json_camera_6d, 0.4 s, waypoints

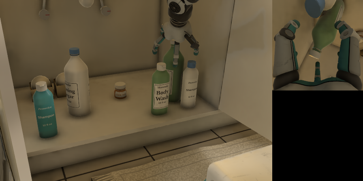R 151 -172 1088, 5 43 90, -93 -31 19, 147, tips 0 -83 148, 77 -25 148, 47 65 148, -48 65 148, -77 -25 148. Camera 657, 1 -91 -42
{"arm": {"position": [0.151, -0.172, 1.088], "rotation": [-0.361, 0.849, -0.386, -0.931, -0.308, 0.194], "gripper": 0.147, "thumb": [0.000, -0.083, 0.148], "index": [0.077, -0.025, 0.148], "middle": [0.047, 0.065, 0.148], "ring": [-0.048, 0.065, 0.148], "little": [-0.077, -0.025, 0.148]}}

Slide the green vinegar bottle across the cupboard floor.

{"arm": {"position": [0.150, -0.151, 1.095], "rotation": [-0.290, 0.776, -0.561, -0.957, -0.244, 0.157], "gripper": 0.140, "thumb": [0.000, -0.079, 0.146], "index": [0.073, -0.024, 0.147], "middle": [0.044, 0.061, 0.147], "ring": [-0.045, 0.061, 0.147], "little": [-0.074, -0.024, 0.147]}}
